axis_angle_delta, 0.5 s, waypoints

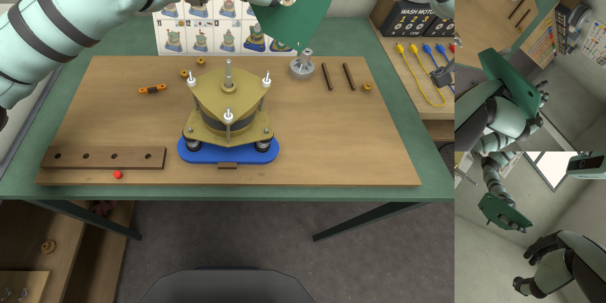R 528 -219 1122, 85 51 11, -50 72 48, 30, tips 13 20 104, 20 64 105, 6 62 105. L 505 -93 1157, -1 -79 61, 1 61 79, 0, tips 15 -33 102, 16 -43 101, 8 -37 51. Base. Head 0 46. Camera 203 -1 1239, 49 0 -87, 0 -100 0

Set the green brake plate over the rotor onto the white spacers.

right position: -7.6 -0.1 -4.2; rotation: -0.10 -0.96 0.28 35.8; gripper: 4.0; thumb: -0.1 -0.8 0.1; index: 0.0 0.2 0.0; middle: 0.0 0.4 0.1
left position: 0.0 0.0 0.1; rotation: 0.84 -0.53 -0.07 0.1; thumb: 0.1 -1.3 -0.5; index: 0.2 1.4 -0.7; middle: -0.2 -0.1 0.2
base: 0.0 0.0 0.0
